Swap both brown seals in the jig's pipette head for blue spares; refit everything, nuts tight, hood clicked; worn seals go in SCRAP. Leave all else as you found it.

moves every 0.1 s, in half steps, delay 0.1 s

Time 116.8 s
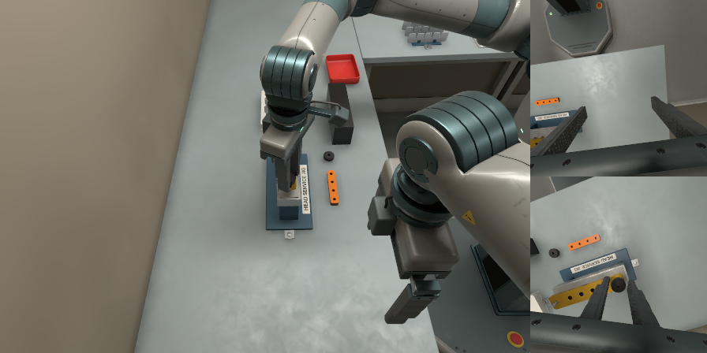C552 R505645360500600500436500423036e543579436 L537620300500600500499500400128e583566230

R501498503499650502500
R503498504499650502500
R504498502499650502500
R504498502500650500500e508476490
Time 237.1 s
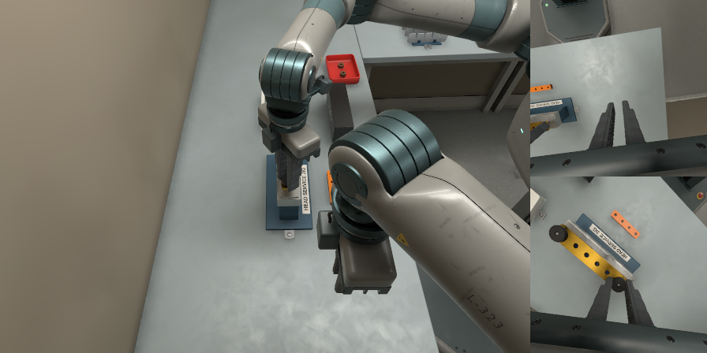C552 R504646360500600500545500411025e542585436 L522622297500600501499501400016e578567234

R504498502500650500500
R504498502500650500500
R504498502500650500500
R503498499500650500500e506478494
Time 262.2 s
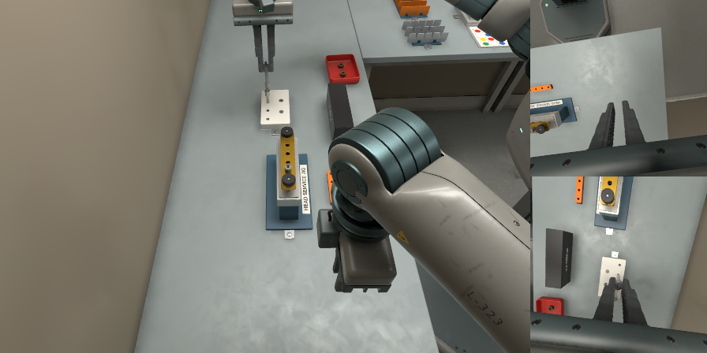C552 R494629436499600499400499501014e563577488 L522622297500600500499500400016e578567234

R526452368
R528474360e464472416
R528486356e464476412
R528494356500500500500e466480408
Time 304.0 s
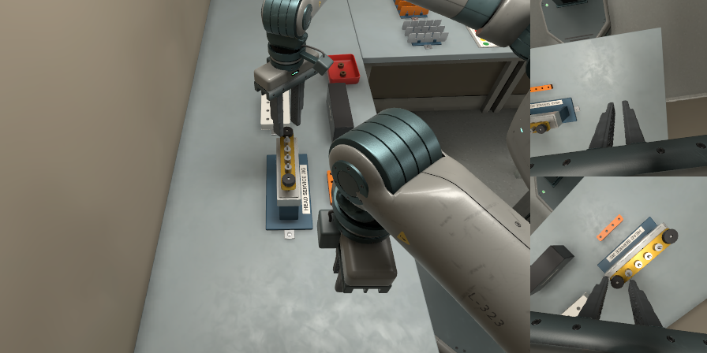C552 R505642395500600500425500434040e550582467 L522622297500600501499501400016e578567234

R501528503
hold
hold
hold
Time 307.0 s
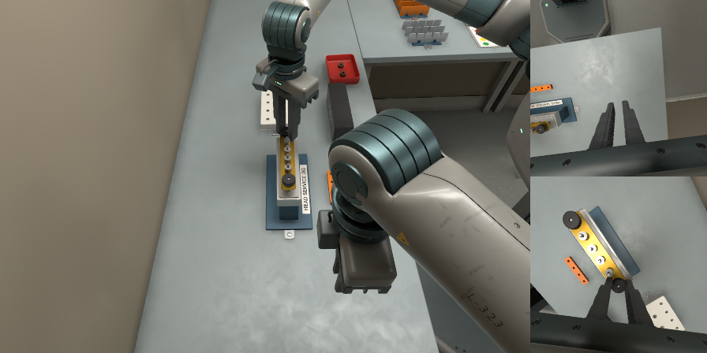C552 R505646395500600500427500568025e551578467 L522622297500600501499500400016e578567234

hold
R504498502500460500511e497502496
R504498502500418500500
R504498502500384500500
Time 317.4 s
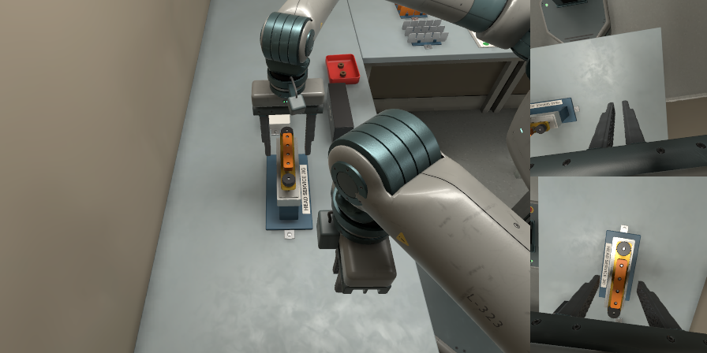C552 R505640377500600501400500501074e546577451 L522622297500600501499501400016e578567234

R544434570
R562460600
R574478615e549490620
R580492621e555500625
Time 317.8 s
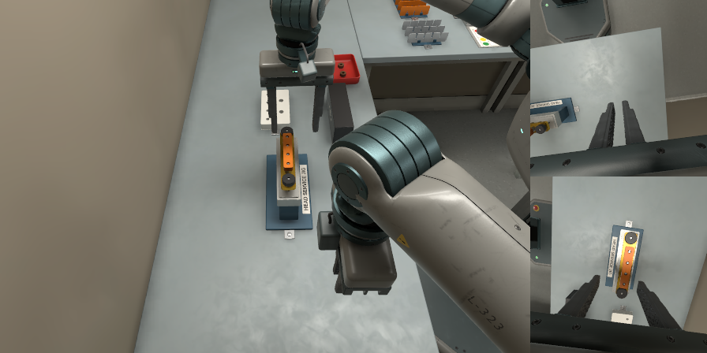C552 R510629385499600500400499501074e551572460 L522622297500600501499501400016e578567234

R581498624e560504624
R581500624e565512622
R581504624e570518618
R582512622e575524614
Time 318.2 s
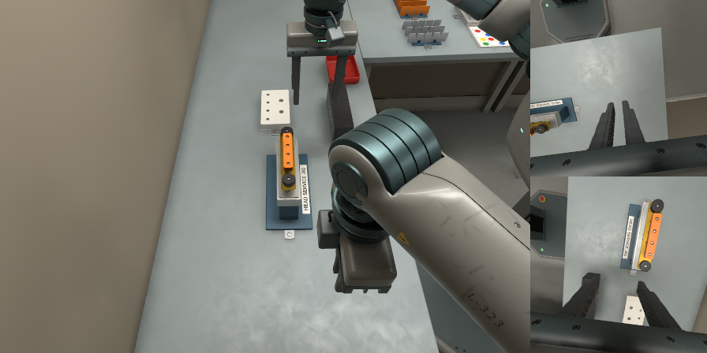C552 R524629408499600500400499501074e564572486 L522622297500600501499501400016e578567234

R579526618501498498500e578534611
R572550610e576546603
R564574599e571554591
R553598579
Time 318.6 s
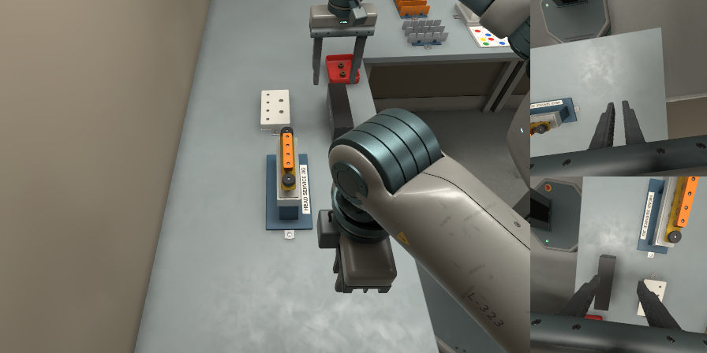C552 R537634427499600500400499500074e577579504 L522622297500600501499501400016e578567234

R540614560
R527616538
R518604521
R509570509
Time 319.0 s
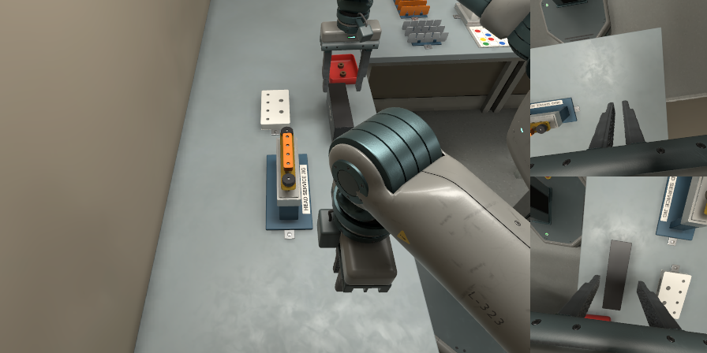C552 R542650436500600500400500500074e582587511 L522622298500600500499500400016e578567234

R505536503
hold
hold
hold
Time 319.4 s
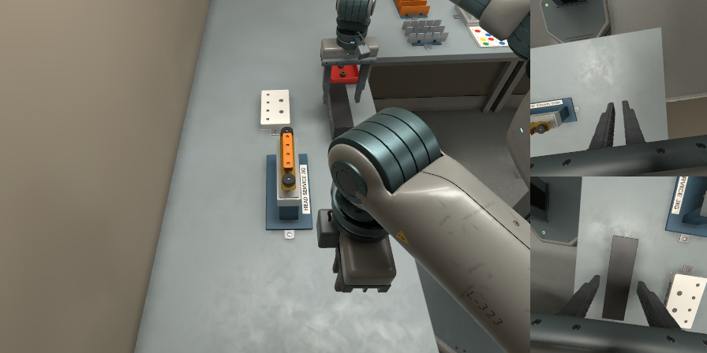C552 R543659437500600500400500500074e583592513 L522622297500600500499500400016e578567234

R502514501
R501530498
R501544498
R501544498e494520499
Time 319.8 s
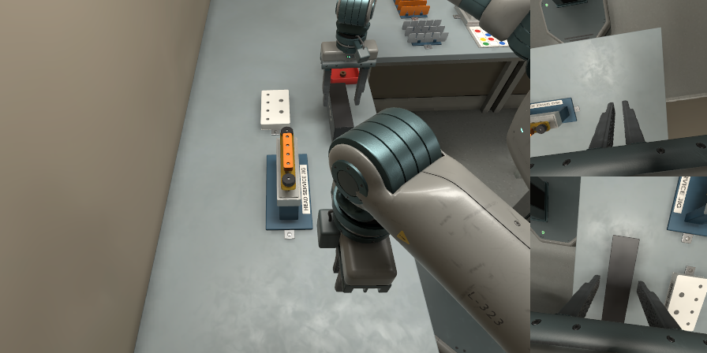C552 R543662437500600500400500500074e582593513 L522622297500600500499500400016e578567234

R503532499498502499500e496510498
hold
hold
hold
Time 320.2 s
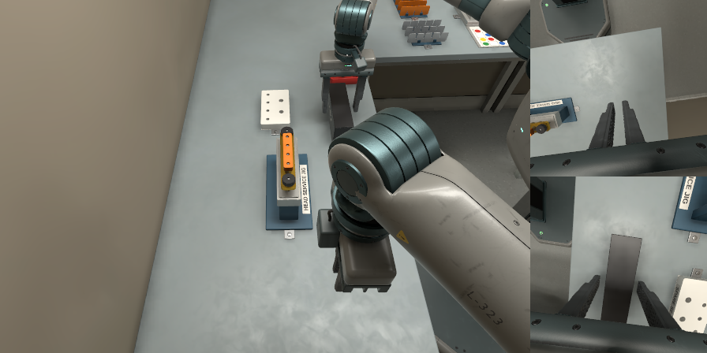C552 R543667437500600500400500501074e582595513 L522622297500600500499500400016e578567234

hold
R502498501500500500460
R502498501500500500460
R502498501500500500460
R503498499500500500490
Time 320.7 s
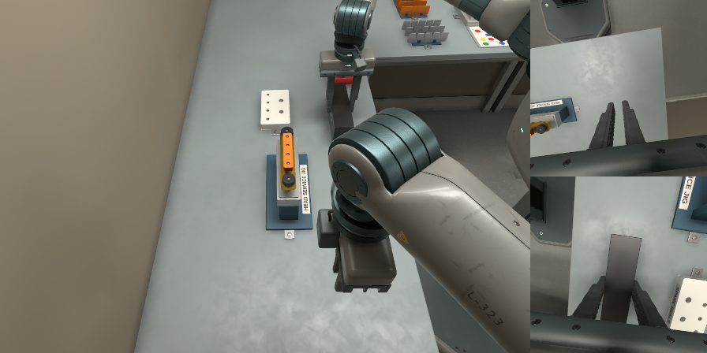C552 R543667437500600500400500501050e582595513 L522622297500600500499500400016e578567234

R501498498500500500490
R501498498500500500490
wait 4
R502466501
R501430498
R497390494
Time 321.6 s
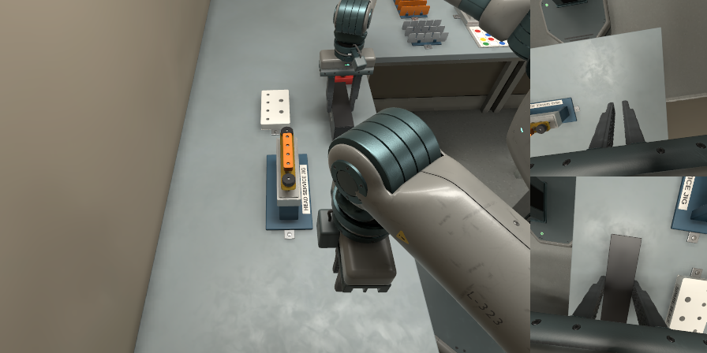C552 R543663437500600500400500501050e582593513 L522622298500600500499500400016e578567234

R492368485
R484362471e480428466
R477364458
R465374442
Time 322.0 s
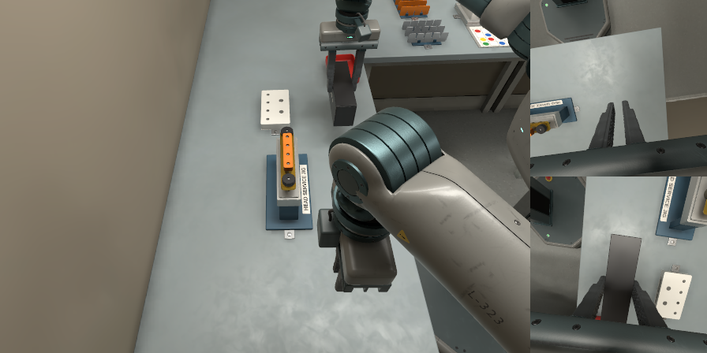C552 R541645434500600500400500501050e581586510 L522622298500600500499500400016e578567234

R456386426
R446404411
R439422398501500503500e431442396
R433444388
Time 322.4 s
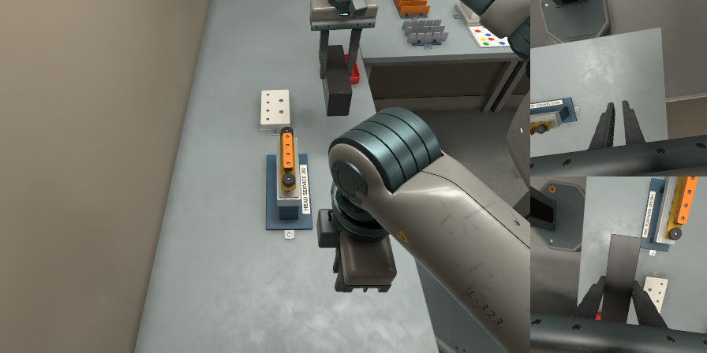C552 R534627422501600500400501501050e573575499 L522622297500600500499500400016e578567234

R427460383
R426476380
R425488379
R423494378
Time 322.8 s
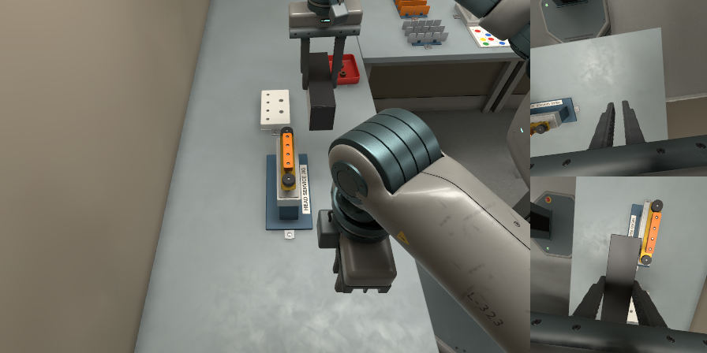C552 R521620403501600500400501501050e561568480 L522622297500600500499500400016e578567234

R425500379e445498367
R432518387e453506377
R441540404
R460556435
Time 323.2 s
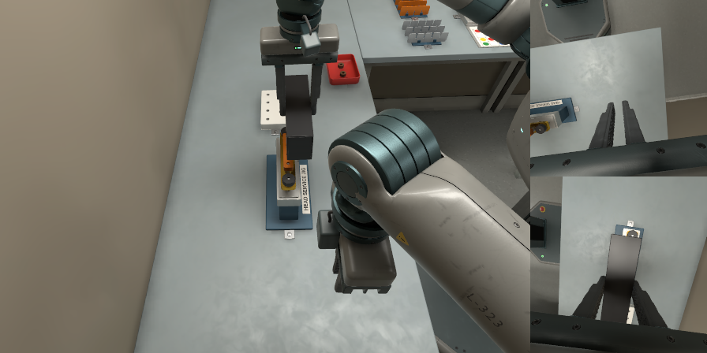C552 R509621383501600501400501501050e552567458 L522622297500600500499500400016e578567234

R477566467
R493568492
R500566500
R503564504
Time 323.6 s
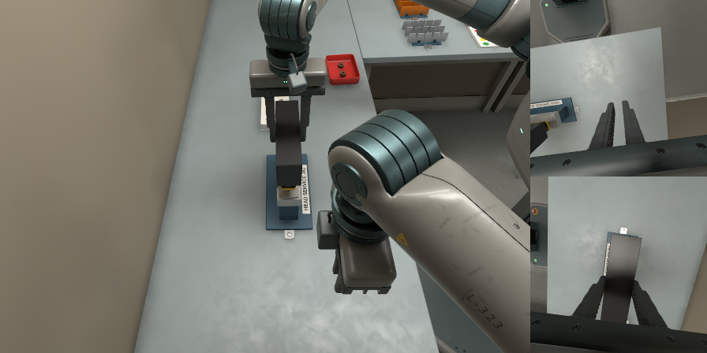C552 R505633377500600500400500501050e547573451 L522622297500600500499500400016e578567234

R502558501
R501542503
hold
hold
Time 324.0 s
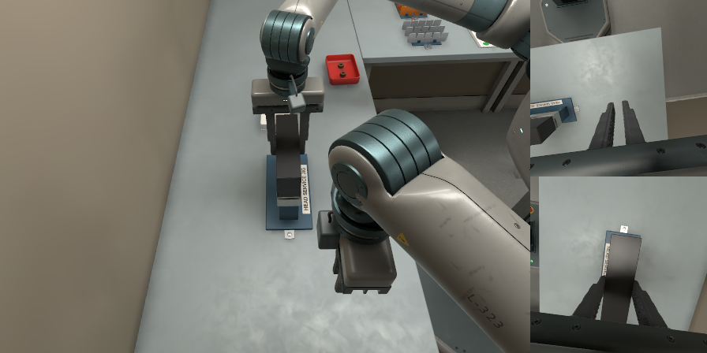C552 R505641377500600500400500501050e546577451 L522622297500600501499501400016e578567234

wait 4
R503498504
hold
hold
R503500504
R502502501
R502504501
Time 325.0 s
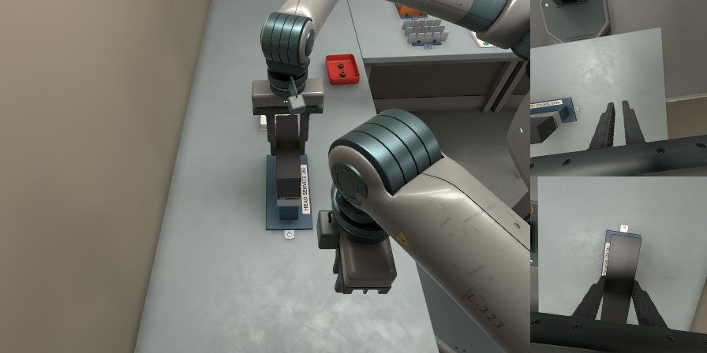C552 R505642377500600500400500501050e546578452 L522622297500600501499501400016e578567234

R502504501
hold
R503502504
hold
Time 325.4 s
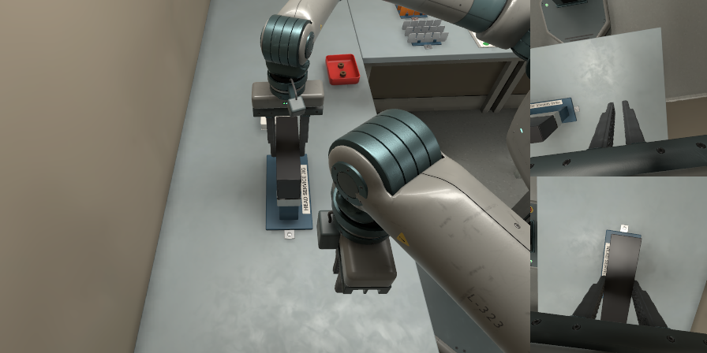C552 R505643377500600500400500501050e546578452 L522622297500600501499501400016e578567234

hold
hold
R502508501
R502516501
R502524501
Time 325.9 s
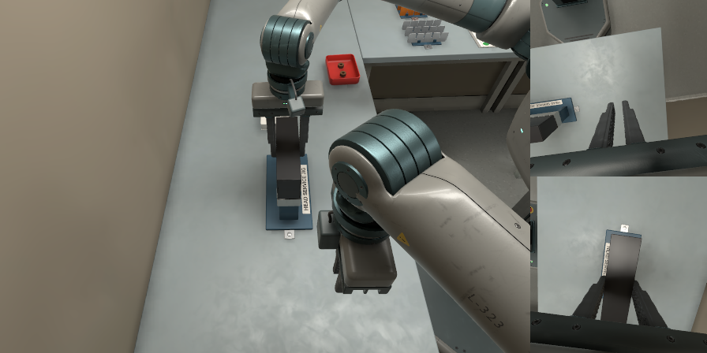C552 R505643377500600500400500501050e546579452 L522622297500600501499501400016e578567234

R502532501
R502534501
R502532501
R501520503
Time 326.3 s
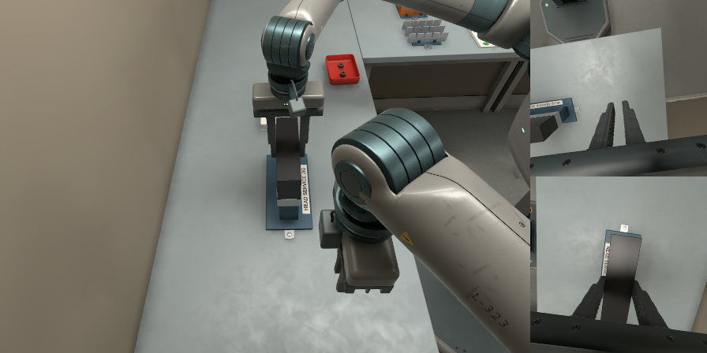C552 R505643377500600500400500501050e546579452 L522622297500600501499501400016e578567234

R501508503
R502502501
R502496501
R502494501
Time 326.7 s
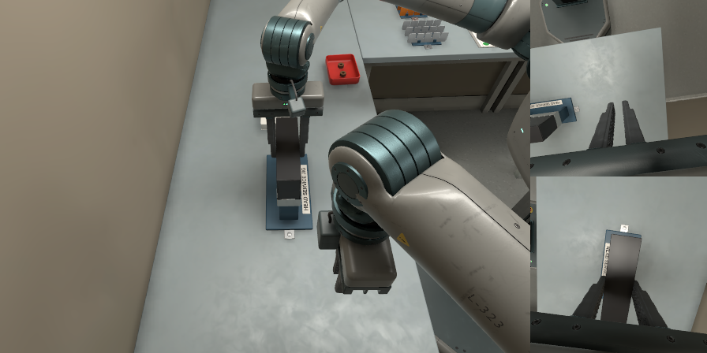C552 R505643377500600500400500501050e546579452 L522622297500600501499501400016e578567234

hold
hold
R502496501500500500540 L504498502500500500540
R502498501 L504498502500500500540
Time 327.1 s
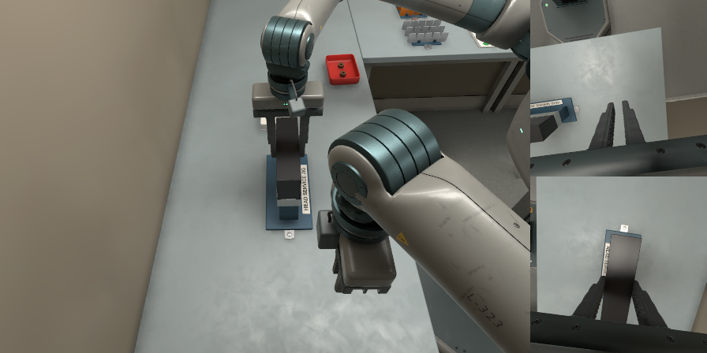C552 R505643377500600500400500501050e546579452 L522622297500600500499500400016e578567234

R502494501 L504498502500500500540
R504488502 L502498501500500500540
R503462504 L501498503500500500534
R504432505500494500500
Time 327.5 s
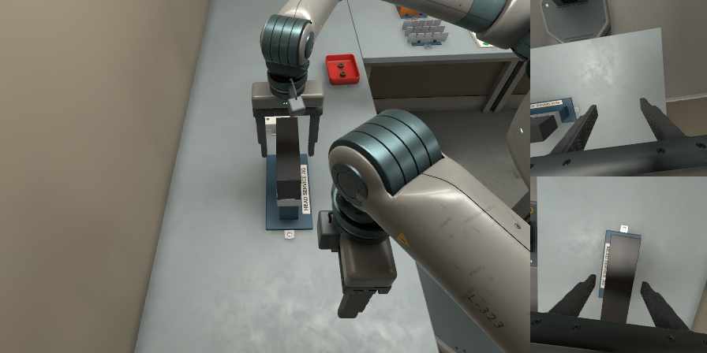C552 R505642377500600500400500501090e546579452 L522622297500600501499501400090e578567234

R513402514500460500500e514454499
R527390526500422500500 L504498502
R551406553500394500500
R573436579500382500500
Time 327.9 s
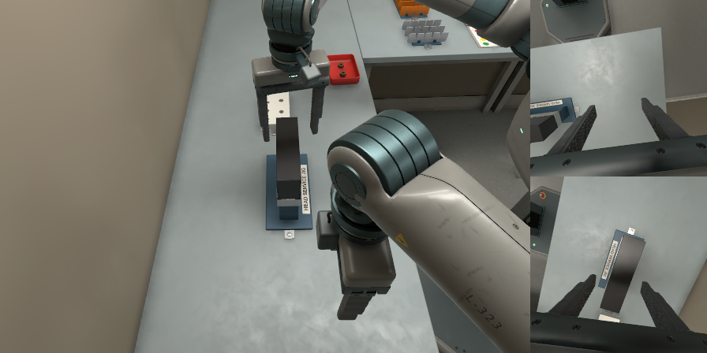C552 R508625380500600500405500468090e549571455 L522622297500600501499501400090e578567234

R590464599501382498500
R596480607501384498500e541512613
R601488607501386498500e555498617
R602492606501390498500e560500612
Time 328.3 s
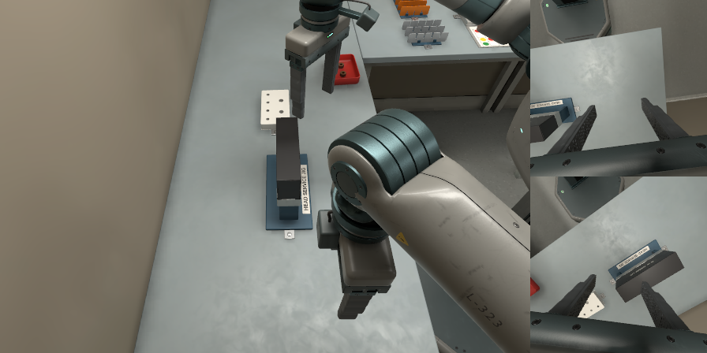C552 R521621395500600500439500421090e554572468 L522622297500600501499501400090e578567234

R595492597501398498500e556508601
R584494584501412498500
R555496557501442498500
R531500531501470498500
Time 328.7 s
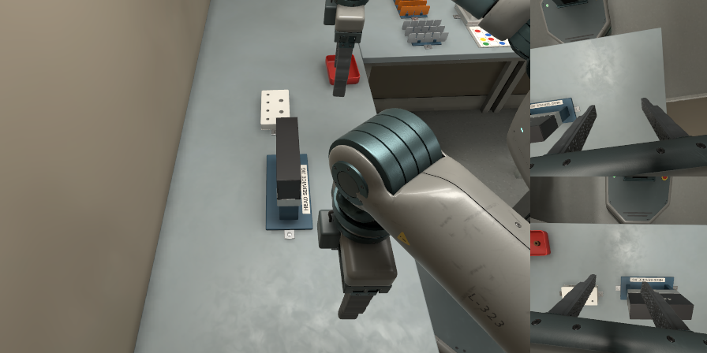C552 R536619411499600500494500400090e565573488 L522622297500600501499501400090e578567234

hold
hold
R503500499501500498500
hold
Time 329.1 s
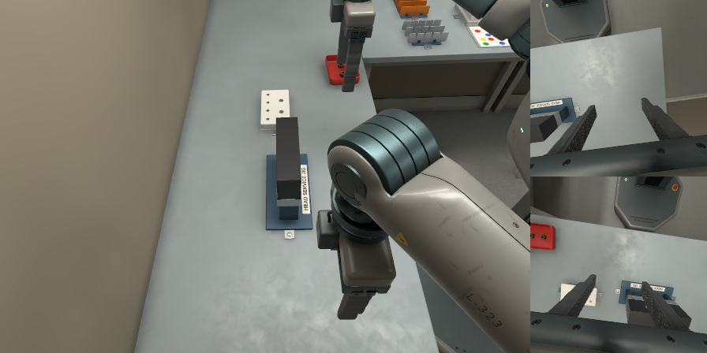C552 R538619412500600500499500400090e566573490 L522622297500600501499501400090e578567234

hold
hold
R503498499
hold
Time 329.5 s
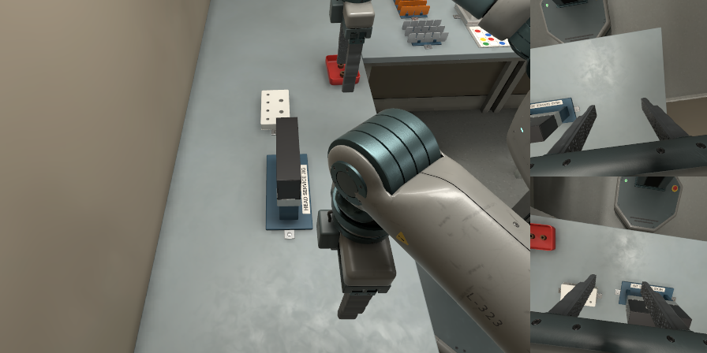C552 R538620412500600500499500400090e565573489 L522622297500600501499501400090e578567234

hold
hold
hold
hold
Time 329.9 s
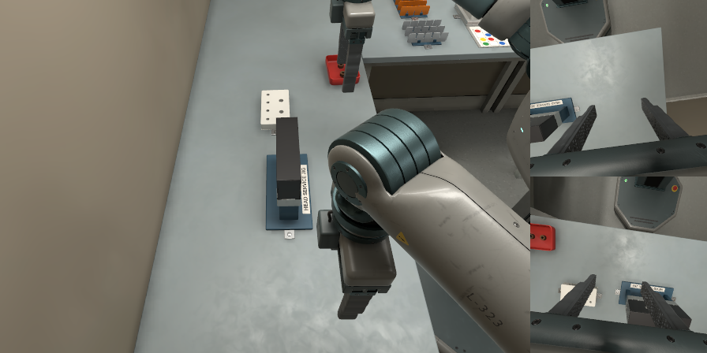C552 R538619412500600500499500400090e565573489 L522622297500600501499501400090e578567234

done
